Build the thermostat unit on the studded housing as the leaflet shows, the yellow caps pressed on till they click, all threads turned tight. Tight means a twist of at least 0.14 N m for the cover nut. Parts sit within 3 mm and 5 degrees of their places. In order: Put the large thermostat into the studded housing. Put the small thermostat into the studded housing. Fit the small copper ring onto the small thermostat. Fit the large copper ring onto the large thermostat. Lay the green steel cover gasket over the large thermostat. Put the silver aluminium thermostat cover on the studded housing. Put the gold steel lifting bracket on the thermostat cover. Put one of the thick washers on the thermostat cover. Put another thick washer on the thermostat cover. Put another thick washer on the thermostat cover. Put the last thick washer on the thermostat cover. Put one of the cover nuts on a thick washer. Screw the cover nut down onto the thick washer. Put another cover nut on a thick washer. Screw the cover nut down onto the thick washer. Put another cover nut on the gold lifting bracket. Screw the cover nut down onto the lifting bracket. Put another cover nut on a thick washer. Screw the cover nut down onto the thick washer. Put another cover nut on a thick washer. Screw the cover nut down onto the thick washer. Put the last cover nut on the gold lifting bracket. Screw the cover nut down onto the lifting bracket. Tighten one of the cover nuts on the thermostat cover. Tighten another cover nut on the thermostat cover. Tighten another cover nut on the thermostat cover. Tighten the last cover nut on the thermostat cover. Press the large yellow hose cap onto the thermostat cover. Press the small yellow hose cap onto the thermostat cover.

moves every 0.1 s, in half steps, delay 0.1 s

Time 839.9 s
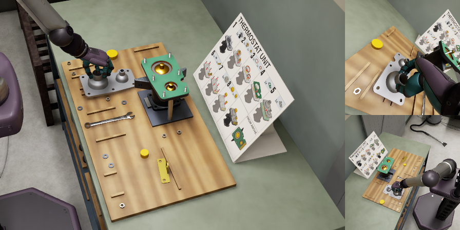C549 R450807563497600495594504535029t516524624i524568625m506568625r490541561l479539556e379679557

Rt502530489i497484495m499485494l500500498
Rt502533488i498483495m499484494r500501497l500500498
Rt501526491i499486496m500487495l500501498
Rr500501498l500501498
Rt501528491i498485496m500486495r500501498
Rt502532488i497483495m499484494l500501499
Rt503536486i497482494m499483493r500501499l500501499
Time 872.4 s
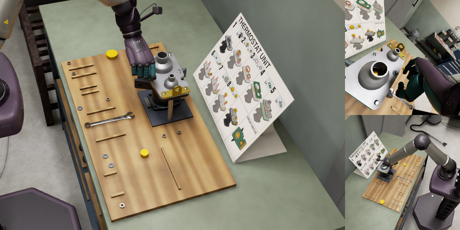C549 R489777533500600500547500412014t517526607i517568608m506544574r490541566l478539559e423661524

R364574501500534500500
R366588500500534500500
R367592498500532500500
R367594498501528501500e492540555
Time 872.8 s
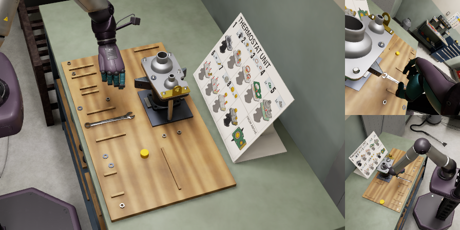C549 R465791533501600500527500404015t517526607i517568608m506544574r490541566l478539559e418663533

R368594500501520501500e489546558
R373592501500512503500e472552567
R383588499e446560581
R405582499e432564584
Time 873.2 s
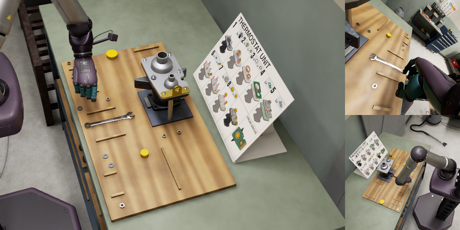C549 R446805534500600500518500402015t517526607i517568608m506544574r490541566l478539559e416669540

R431574498e434564576
R462550497e456546549
R483526498e480528525
hold
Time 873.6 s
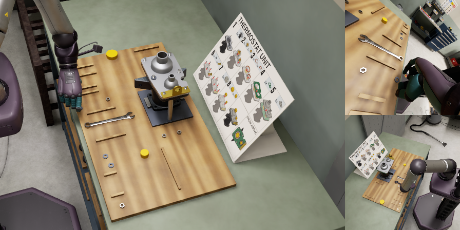C549 R435817534500600500518500402015t517526607i517568608m506544574r490541566l478539559e405680554

R497500497
hold
hold
R504512498e495516511
R510524501e491530521
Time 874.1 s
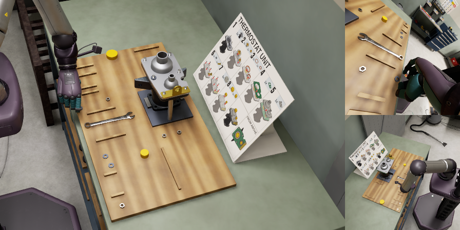C549 R434817534500600500518500402015t517526607i517568608m506544574r490541566l478539559e405680554

R510534501
R507530501501500499500
R501520499
hold
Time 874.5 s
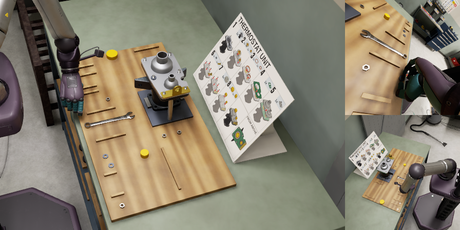C549 R436822534500600500518500402014t517526607i517567607m506544574r490541566l478539559e404686557

hold
R499502499t500505500i500496501
hold
Ri500496501
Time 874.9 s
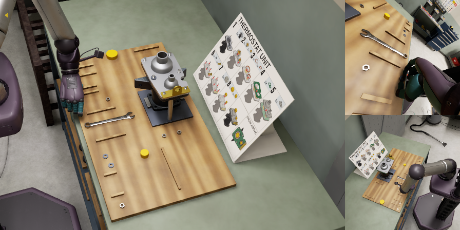C549 R436822534500600500518500402011t517529607i517566607m506544574r490541566l478539559e404686557

Ri500495500
Rt500497500
Ri501495500
Rt500497500i500498500
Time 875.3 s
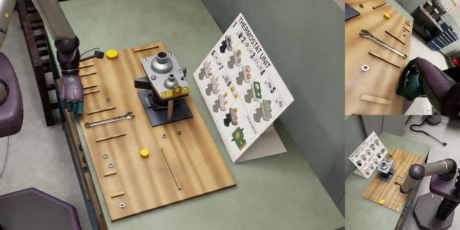C549 R436822534500600500518500402009t517529606i518563607m506544574r490541566l478539559e404686558

Rt500502499m500500499
Rt501505498i501496498m500500497r500500497l501501498
Rt501506498i501495498
Rm500500497r500500497l501501497
Rt500504499m500500497r500500497
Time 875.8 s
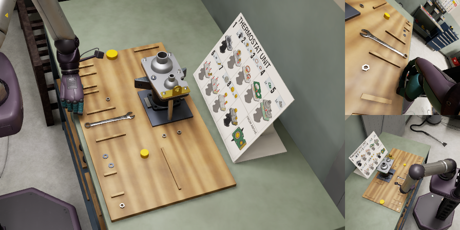C549 R436822534500600500518500402006t518532605i518561606m506544572r490541564l479540558e404686558

Ri500496499m500500497l500500498
Rm500500497r500500497l500500498
Rt500504499i501495499m500500497r500500497l500500498
Rm500500497l500501498
